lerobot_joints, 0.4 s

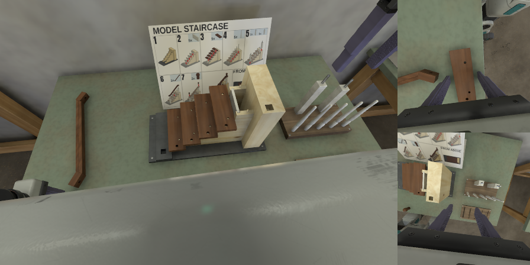R joints 119 74 -100 109 -77 104 36, 390 -380 1077, 0 0 -100, 0 -100 0, 68. L joints 77 89 -128 124 -125 50 -41, 230 398 734, 0 0 -100, -100 -2 0, 84. Torso joints 386. Base. Head -8 62. Camera 134 -9 1336, 47 -6 -88, -14 -99 0
{"right_j1.pos": 119.1, "right_j2.pos": 74.1, "right_j3.pos": -100.3, "right_j4.pos": 108.8, "right_j5.pos": -76.6, "right_j6.pos": 104.0, "right_j7.pos": 35.9, "right_grip.pos": 53, "left_j1.pos": 76.7, "left_j2.pos": 89.0, "left_j3.pos": -127.6, "left_j4.pos": 123.8, "left_j5.pos": -125.0, "left_j6.pos": 49.9, "left_j7.pos": -40.8, "left_grip.pos": 65, "t1.pos": 386.3, "forward.pos": 0.0, "left.pos": 0.0, "turn_left.pos": 0.0, "pan.pos": -7.9, "tilt.pos": 62.0}

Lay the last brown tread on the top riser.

{"right_j1.pos": 119.1, "right_j2.pos": 74.0, "right_j3.pos": -100.3, "right_j4.pos": 108.8, "right_j5.pos": -76.6, "right_j6.pos": 104.0, "right_j7.pos": 35.9, "right_grip.pos": 53, "left_j1.pos": 76.6, "left_j2.pos": 89.1, "left_j3.pos": -127.5, "left_j4.pos": 123.6, "left_j5.pos": -124.7, "left_j6.pos": 49.8, "left_j7.pos": -41.1, "left_grip.pos": 29, "t1.pos": 386.3, "forward.pos": 0.0, "left.pos": 0.0, "turn_left.pos": 0.0, "pan.pos": -7.9, "tilt.pos": 61.9}
